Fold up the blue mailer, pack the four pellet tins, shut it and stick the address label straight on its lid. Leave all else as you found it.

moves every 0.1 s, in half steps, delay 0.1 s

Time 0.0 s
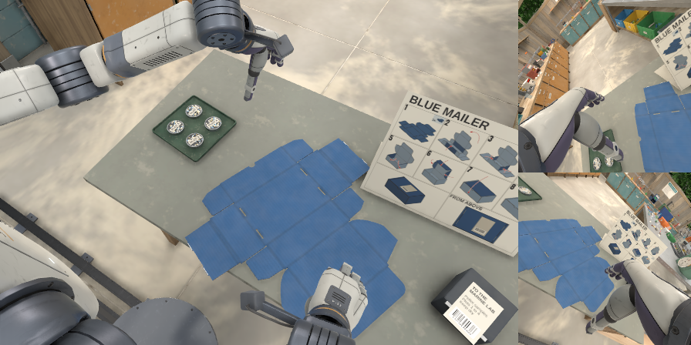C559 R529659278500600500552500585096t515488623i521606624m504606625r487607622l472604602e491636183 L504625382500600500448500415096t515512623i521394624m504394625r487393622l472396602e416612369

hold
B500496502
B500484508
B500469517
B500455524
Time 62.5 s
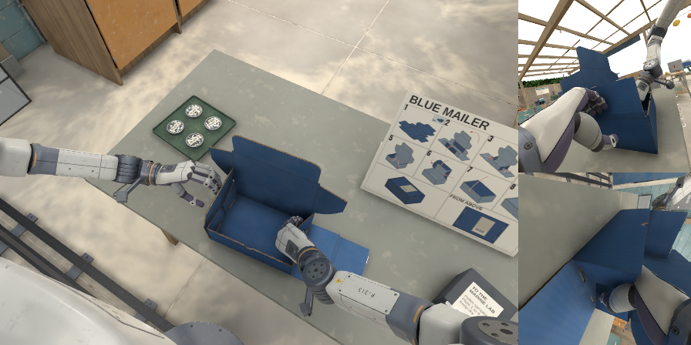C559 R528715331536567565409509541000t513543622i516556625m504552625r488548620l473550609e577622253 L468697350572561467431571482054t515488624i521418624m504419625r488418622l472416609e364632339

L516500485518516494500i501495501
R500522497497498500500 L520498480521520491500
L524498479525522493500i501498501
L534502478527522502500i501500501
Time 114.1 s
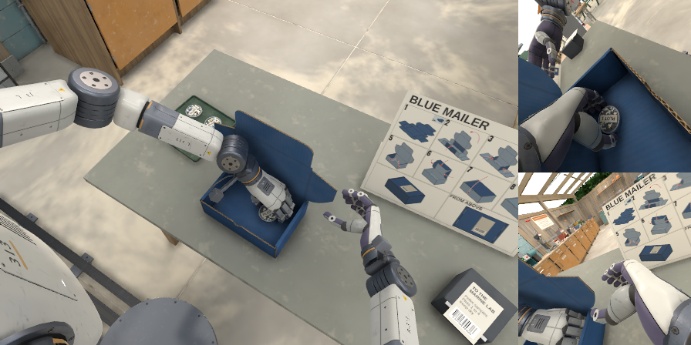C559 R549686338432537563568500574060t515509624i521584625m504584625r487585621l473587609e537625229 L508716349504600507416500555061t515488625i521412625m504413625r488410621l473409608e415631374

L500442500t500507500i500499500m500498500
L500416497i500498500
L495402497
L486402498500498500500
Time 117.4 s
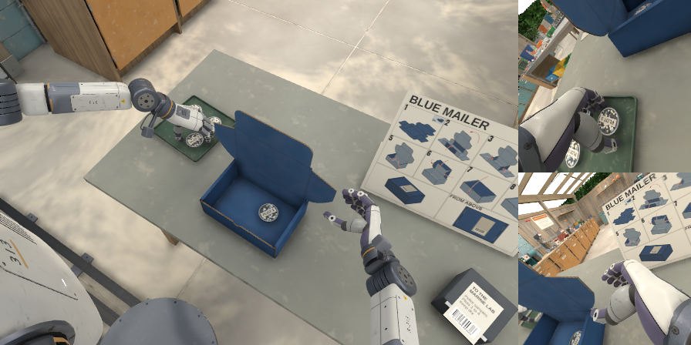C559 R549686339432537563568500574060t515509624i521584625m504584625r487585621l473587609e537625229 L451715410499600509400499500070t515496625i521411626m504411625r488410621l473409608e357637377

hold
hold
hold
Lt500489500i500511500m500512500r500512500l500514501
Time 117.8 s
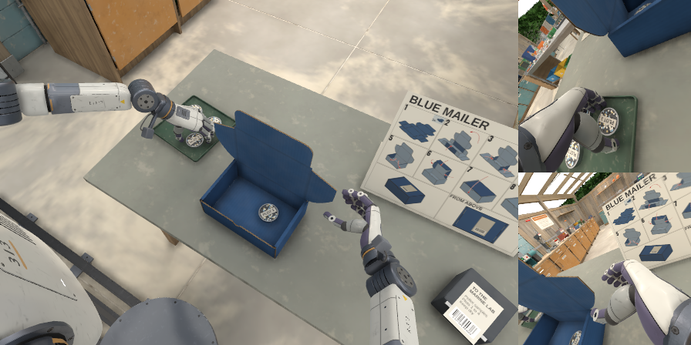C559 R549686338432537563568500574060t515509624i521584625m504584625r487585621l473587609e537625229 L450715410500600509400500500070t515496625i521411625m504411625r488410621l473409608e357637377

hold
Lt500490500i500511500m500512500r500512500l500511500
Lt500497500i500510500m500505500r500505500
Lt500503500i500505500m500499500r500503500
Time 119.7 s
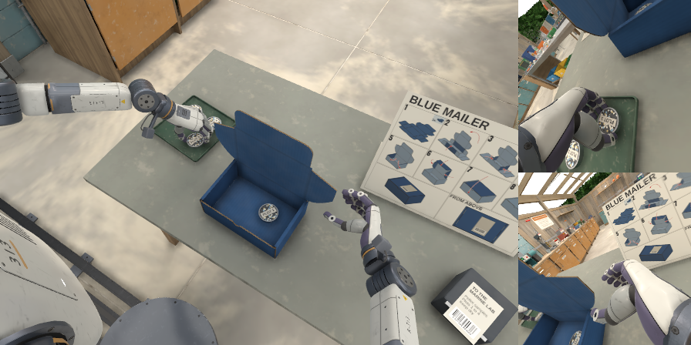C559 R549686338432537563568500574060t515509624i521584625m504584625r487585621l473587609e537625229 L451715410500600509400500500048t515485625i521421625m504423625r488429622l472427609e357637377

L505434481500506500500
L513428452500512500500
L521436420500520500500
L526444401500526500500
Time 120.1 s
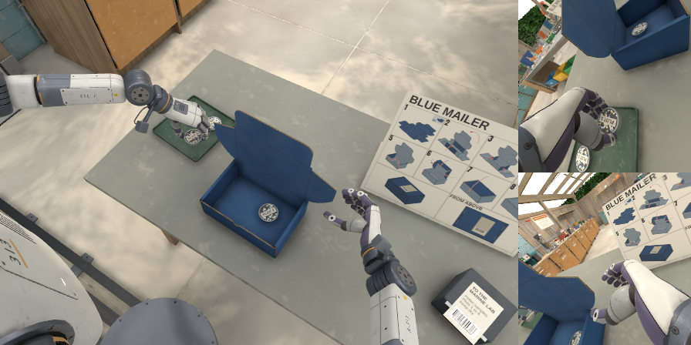C559 R549686339432537563568500574060t515509624i521584625m504584625r487585621l473587609e537625229 L452703403500600509400499506048t515485625i521421625m504423625r488429622l472427609e353633379

L531454394498528501500t500481497i499512499m501508498
L540458395498528501500e521502507
L553466402498528501500e540508509
L566474412498528501500
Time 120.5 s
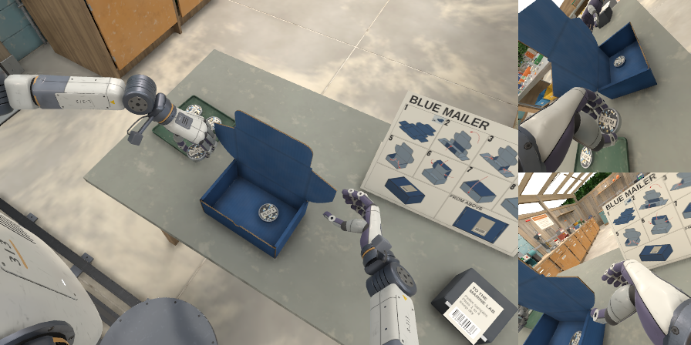C559 R549686338432537563568500574060t515509624i521584625m504584625r487585621l473587609e537625229 L459693382501600509403499525048t515485625i521421626m504423625r488429622l472427609e354633380

L583484422497528500500
L598492433499528498500
L601498444500526500500t501482497i500511498
L594500451500524500500
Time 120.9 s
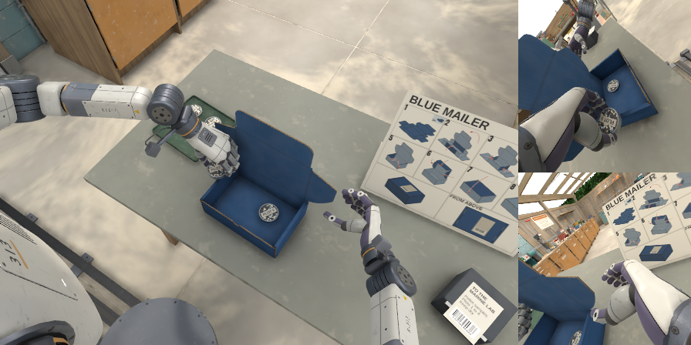C559 R549686338432537563568500574060t515509624i521584625m504584625r487585621l473587609e538625229 L477690367503600508410499544048t515485625i521421626m504423625r488429622l472427609e370637380

L574500462500520500500e583504493
L551500475499514498500
L527500486
hold
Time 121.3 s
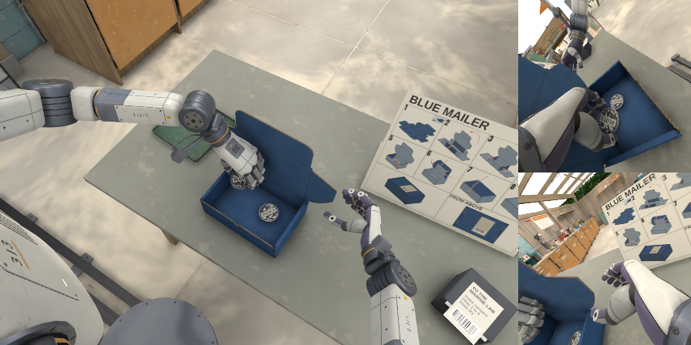C559 R549686338432537563568500574060t515509624i521584625m504584625r487585621l473587609e538625229 L491691360504600507416499555048t515485625i521421625m504423625r488429622l472427609e388639378

hold
hold
hold
L504534499
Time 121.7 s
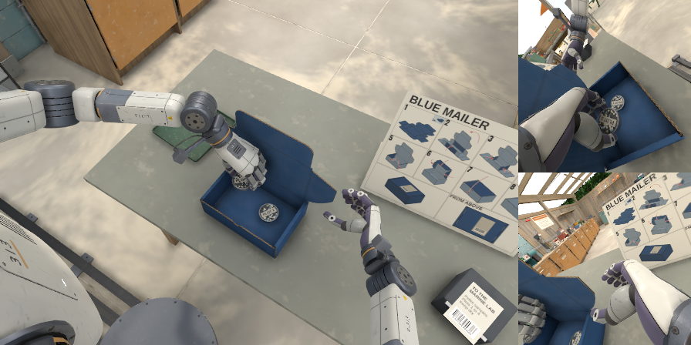C559 R549686339432537563568500574060t515509624i521584625m504584625r487585621l473587609e538625229 L491690359504600507416500555048t515485625i521421625m504423625r488429622l472427609e389639378

L508568497
L506588498
L504584502
L501572504
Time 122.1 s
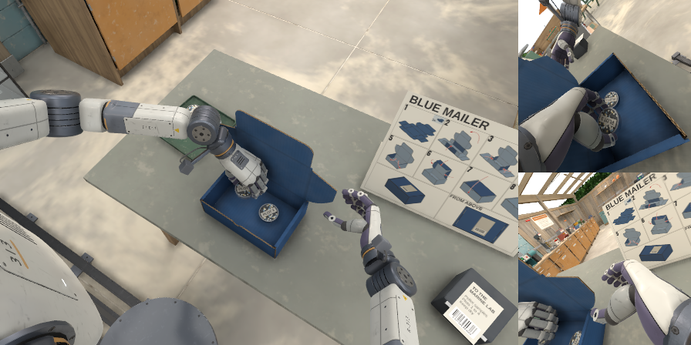C559 R549686338432537563568500574060t515509624i521584625m504584625r487585621l473587609e538625229 L492704359504600507416499555048t515485625i521421625m504423625r488429622l472427609e391643374

L501556502t501481497
L501542502
L499532498
L498518501
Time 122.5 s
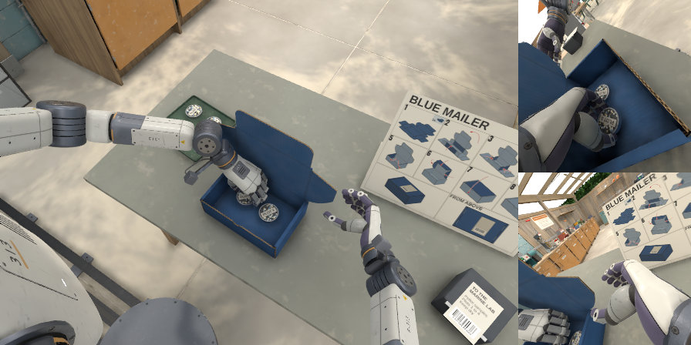C559 R549686338432537563568500574060t515509624i521584625m504584625r487585621l473587609e538625229 L492715359504600507416500555048t515485625i521421625m504423625r488429622l472427609e392647370

hold
L498506501501500502500
Lt502480496
hold
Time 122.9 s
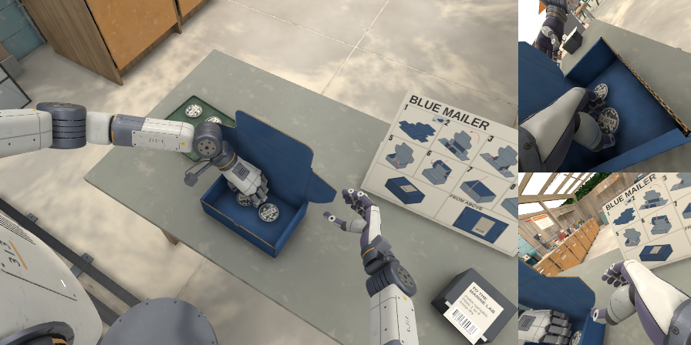C559 R549686338432537563568500574060t515509624i521584625m504584625r487585621l473587609e537625229 L492716359505600507416500555048t515485625i521421625m504424625r488429622l472427609e393648370

L501500502500500500500
hold
hold
hold
L500500500500500500500
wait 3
Lt501486498i499508499m500506499
L498502501501500502500t500496500i500502500m500502500
L497504500t500501500i500499500m500499500r500499500l500499500
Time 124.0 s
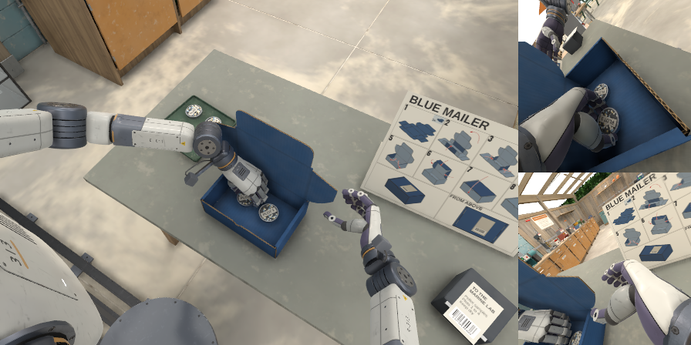C559 R549686338432537563568500574060t515509624i521584625m504584625r487585621l473587609e538625229 L493716359505600507416500555048t515485624i521421625m504424625r488429622l472427609e392648370

Lt500503500i500497500m500497500r500496500l500496500
Lt500505500i500494500m500493500r500493500l500493500
L500506500t500511500i500487500m500487500r500483500l501486500
Lt500508500i500485500m500490500
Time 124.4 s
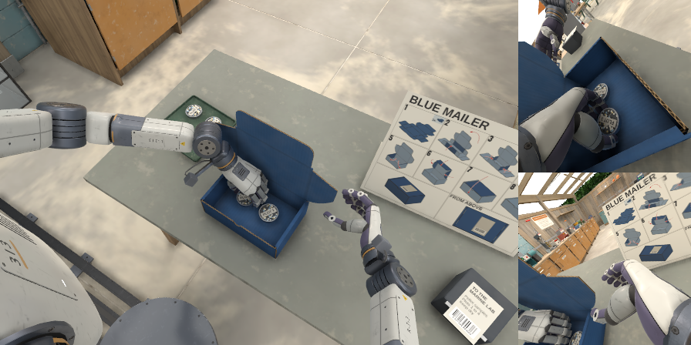C559 R549686338432537563568500574060t515509624i521584625m504584625r487585621l473587609e538625229 L492716359505600508416500555054t515489624i521419625m504420626r488425622l472423609e392648370

Lt500504500i500485500r500490500
Li500490499m500499500l500496499
hold
Lt500499500i500499500
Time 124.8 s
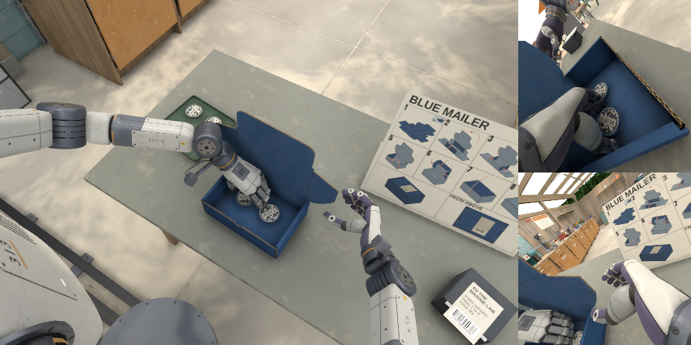C559 R549686338432537563568500574060t515509624i521584625m504584625r487585621l473587609e538625229 L492716359505600507416500555074t515496624i521404625m504410625r488411622l473411609e392648370

Li500506501
L498502501i500508501
hold
L498496501t500498500i500501500m500501500
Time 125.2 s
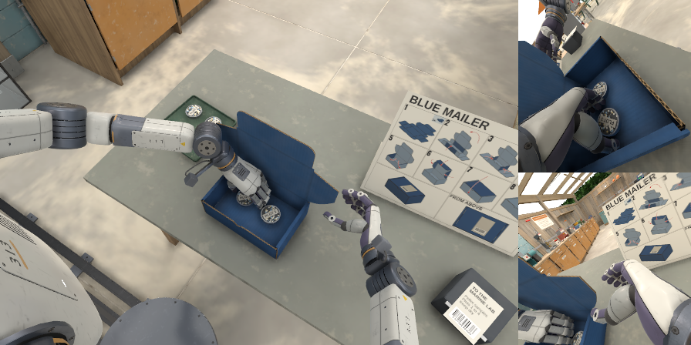C559 R549686338432537563568500574060t515509624i521584625m504584625r487585621l473587609e538625229 L492716359505600508416500555073t515496624i521406625m504411625r488411622l473409609e392648370

L500482500t500493500i500503500m500502499
L500460500t500501500i500503500m500500499
L500428497t500502500m500499500
L498406497
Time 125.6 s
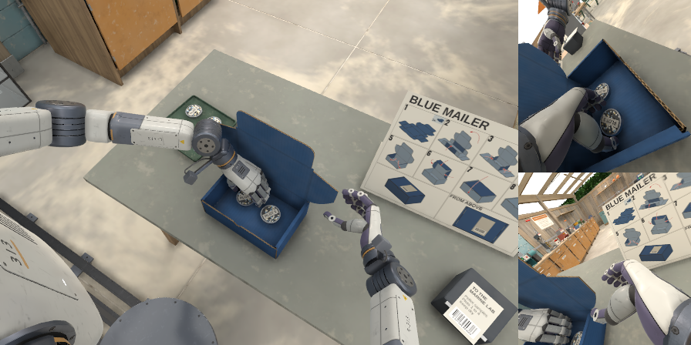C559 R549686339432537563568500574060t515509624i521584625m504584625r487585621l473587609e538625229 L492712359504600508416500555066t515492624i521409625m504412625r488411622l473409609e392647371

L490402500
L472414507498498501500
L435446524498494501500
L403480538498492501500
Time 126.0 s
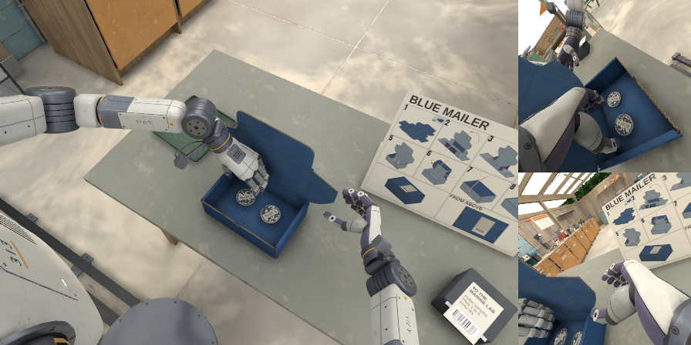C559 R549686338432537563568500574060t515509624i521584625m504584625r487585621l473587609e538625229 L490693360504600508416499554070t515495624i521411625m504410625r488411622l473409609e388641377

L382500547497490502500e384474518
L380502548497490502500e382466512
L380502548498488501500e381460504
L387504548498488501500e389458498
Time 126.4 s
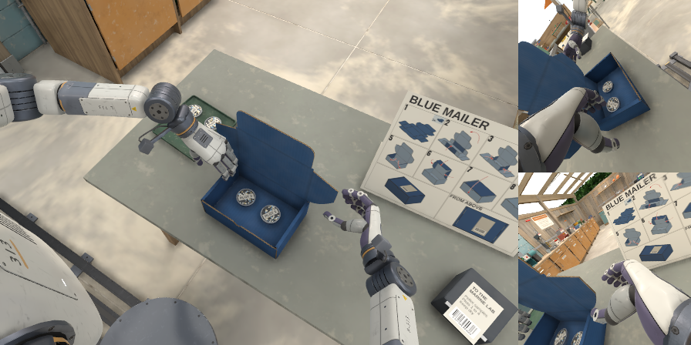C559 R549686339432537563568500574060t515509624i521584625m504584625r487585621l473587609e538625229 L468691369503600507413499549070t515495624i521411625m504410625r488411622l473409609e365636380

L405506554498490501500
L430512566498490501500
L472522583498490501500
L510532599497490502500
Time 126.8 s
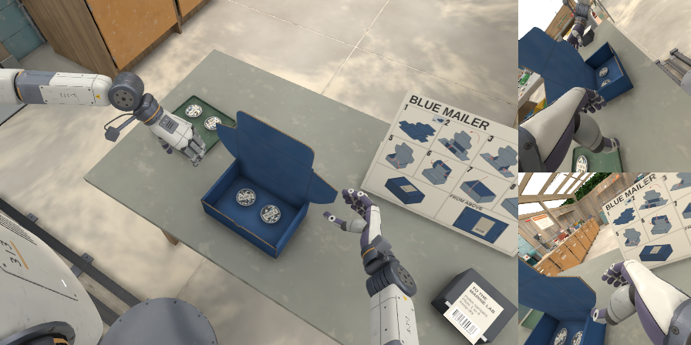C559 R549686338432537563568500574060t515509624i521584625m504584625r487585621l473587609e538625229 L448692380503600506409500541070t515495624i521411625m504410625r488411622l473409609e347628380

L538534610498490501500
L547536611498488501500
L548536613498488501500
L545534609500490500500
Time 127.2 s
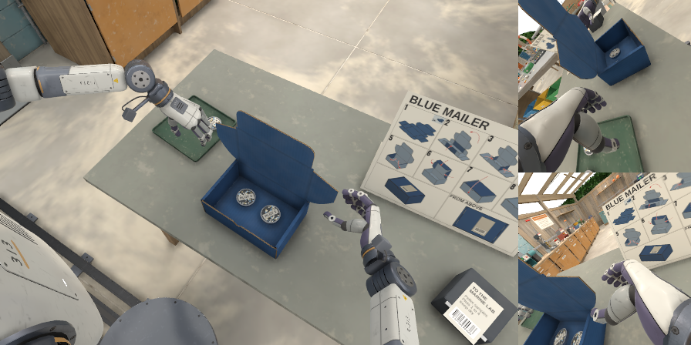C559 R549686339432537563568500574060t515509624i521584625m504584625r487585621l473587609e538625229 L453699402501600504406500534070t515495624i521411625m504410625r488411622l473409609e357632381

L542532599501492502500
L537528586501492502500
L528520562
L516512536502496499500
